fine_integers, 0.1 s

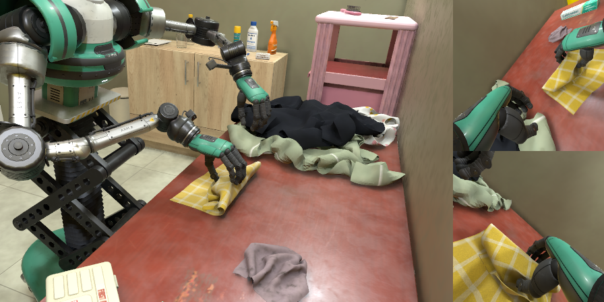R 542 -131 782, 38 -4 -92, 92 2 38, 46, tips 16 15 124, 21 76 126, 4 75 126, -12 72 122, -28 71 110. L 535 85 855, -1 0 -100, -86 52 1, 30, tips 15 -25 124, 21 -69 125, 4 -69 125, -13 -70 122, -27 -72 109. Base. Camera 742 -926 1234, -24 88 -42, 96 28 5
54171,-13143,78206,19806,19976,3466,4585,1626,1454,12441,2106,7625,12559,362,7453,12561,-1248,7212,12230,-2803,7099,10958,53549,8541,85540,15431,-27287,-92,2986,1475,-2456,12391,2122,-6947,12539,428,-6938,12545,-1256,-6967,12179,-2713,-7182,10934,0,0,0

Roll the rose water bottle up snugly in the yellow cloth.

54126,-13173,78075,18731,18896,4770,3122,1639,3235,12198,2090,6711,12418,374,7099,12466,-1201,6813,12143,-2792,7169,10957,53546,8544,85558,15433,-27288,-92,2932,1471,-2458,12392,2120,-6952,12538,431,-6943,12542,-1254,-6983,12184,-2709,-7199,10935,-5,7,1
